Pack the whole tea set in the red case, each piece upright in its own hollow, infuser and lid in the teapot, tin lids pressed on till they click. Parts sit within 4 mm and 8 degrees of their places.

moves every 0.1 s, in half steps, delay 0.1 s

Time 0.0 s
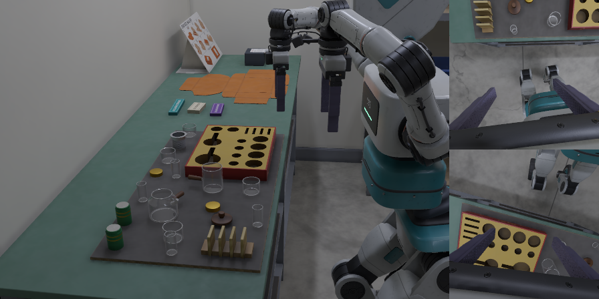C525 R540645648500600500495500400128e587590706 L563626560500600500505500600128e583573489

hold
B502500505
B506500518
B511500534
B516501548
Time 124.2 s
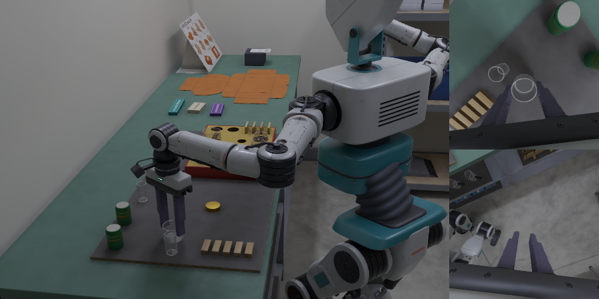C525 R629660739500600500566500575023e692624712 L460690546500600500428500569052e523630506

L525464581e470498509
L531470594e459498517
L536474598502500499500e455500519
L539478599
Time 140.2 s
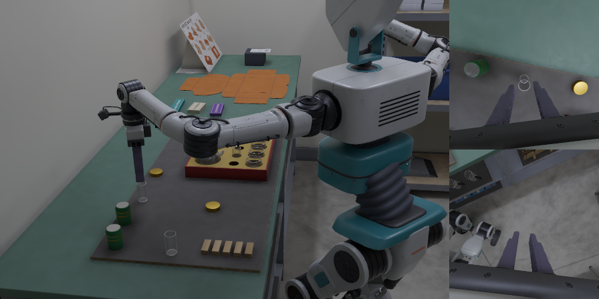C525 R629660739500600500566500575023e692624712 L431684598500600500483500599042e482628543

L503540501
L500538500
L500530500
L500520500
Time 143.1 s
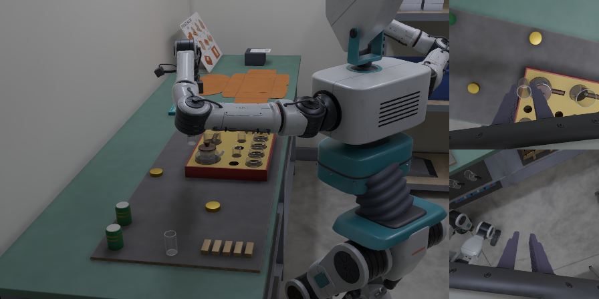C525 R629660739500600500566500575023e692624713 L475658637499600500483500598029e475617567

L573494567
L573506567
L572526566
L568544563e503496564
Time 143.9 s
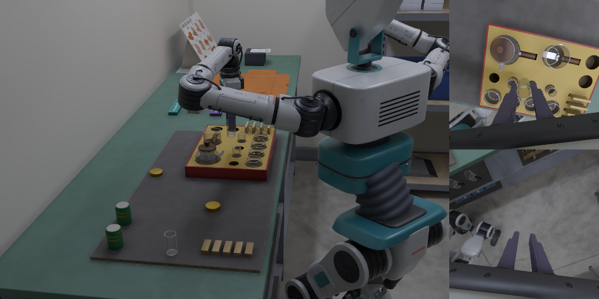C525 R629660739500600500566500575023e692624713 L504671663500600499483501599029e476615596

L518542517
L504530507
L500516500
L499504498
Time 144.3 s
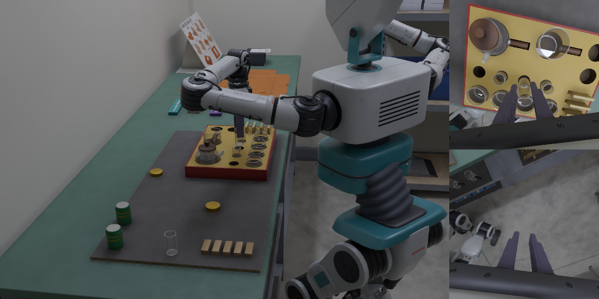C525 R628660739500600500566500575023e692624713 L507680667500600500483500598029e476618598

hold
hold
L500506500
L500512500
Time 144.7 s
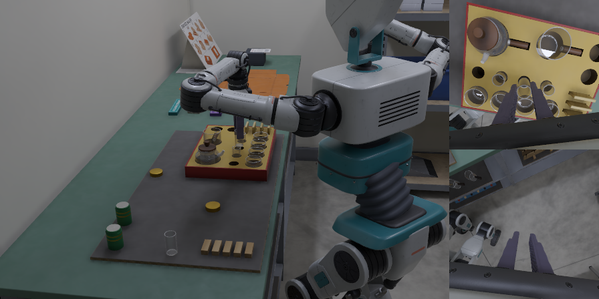C525 R629660739500600500566500575023e692624713 L507681667500600500483500598029e476618598

L500516500
L500518500
L500526500
L500534500
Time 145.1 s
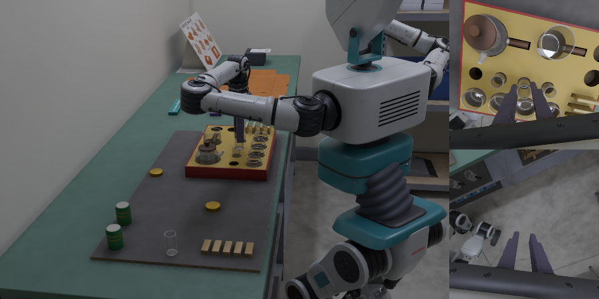C525 R629660739500600500566500575023e692624713 L507686667500600500483500598029e476620598

L500528500
L498516501
L500508500
hold
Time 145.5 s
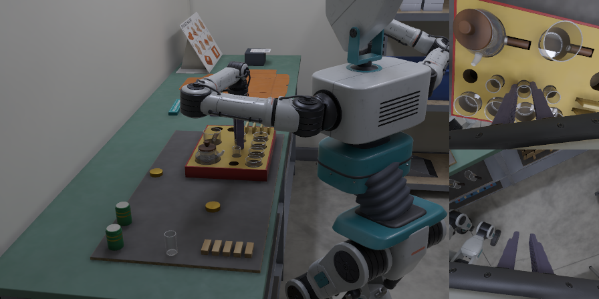C525 R629660739500600500566500575023e692624713 L507689667500600500483500598029e476622598

hold
L500500500500500500510
L500500500500500500508
hold
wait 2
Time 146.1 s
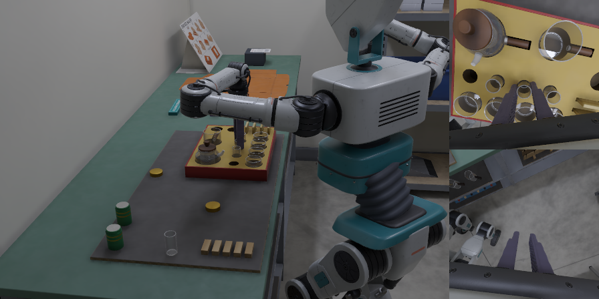C525 R629660739500600500566500575023e692624713 L507689667500600500483500598037e476622598

hold
L500486500
L500462500
L498446489
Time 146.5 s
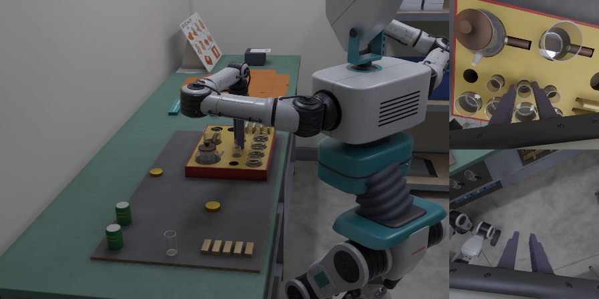C525 R628660739500600500566500575023e692624713 L507687667500600500483500598037e476621598

L491448470
L481460444e491484442
L471472417e490492414
L466480401e493504396
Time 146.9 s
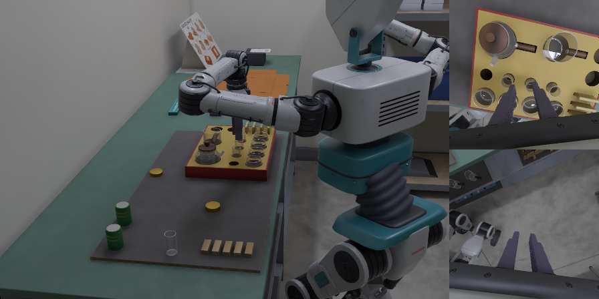C525 R629661739500600500566500575023e692624713 L504676657500600501483499599037e474618585

L465486397e500514391
L465490397497500499505e508516389
L465494397
L465496397
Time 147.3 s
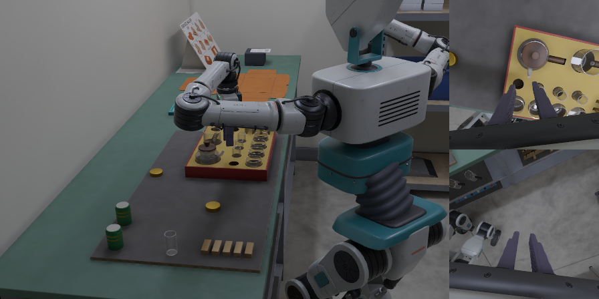C525 R629660739500600500566500575023e692624712 L496673634500600501483499598037e476621560

L464500395
L463502396
L463502396
L464502395
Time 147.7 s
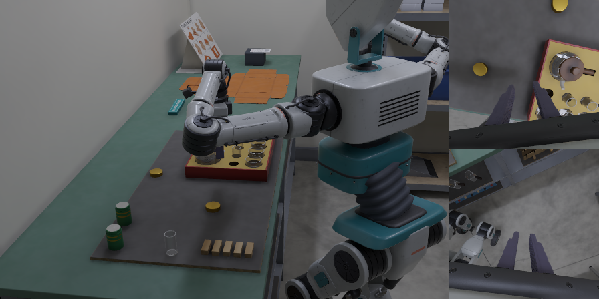C525 R629660739500600500566500575023e692624712 L487673608500600501483499599042e486629536

L464504395
L463506396
L463506396e575510431
L464506395e581488434
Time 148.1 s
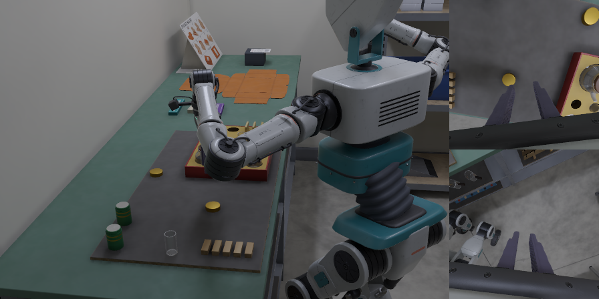C525 R629661739500600500566500575023e692624712 L479675585500600501483499599042e502634519

L464504395e581470444
Re503496498 L463506396e580460454
L463508396e575450465
L464508395e567450474
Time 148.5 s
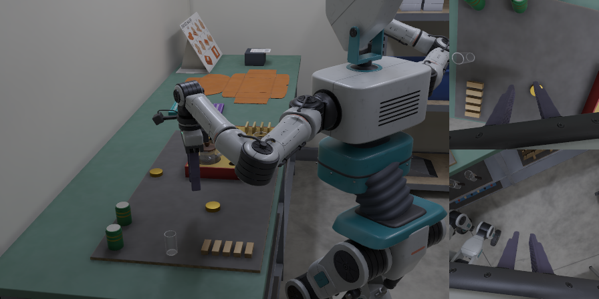C525 R629661739500600500566500575023e692623712 L472676565501600501483500599042e520626508

L465508397e551466484
L464510398e536488489
L464512398e522502493
L468516409
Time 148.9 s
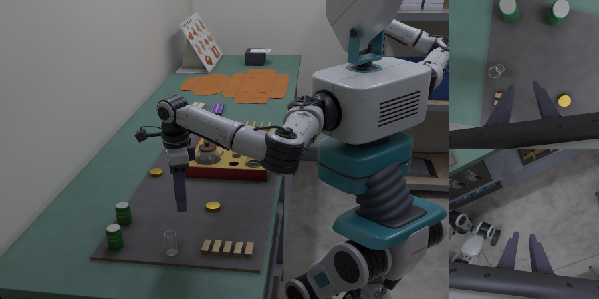C525 R629660739500600500566500575023e692623712 L464678542501600500483500599042e529622505

L477520430
L484516456
hold
L499502498
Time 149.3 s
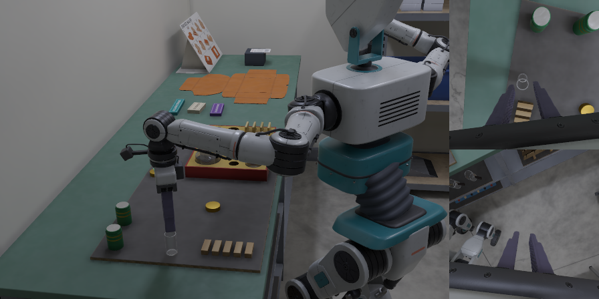C525 R629660739500600500566500575023e692623712 L459681528500600500483500599042e530622505

hold
hold
L503518501
L504536502
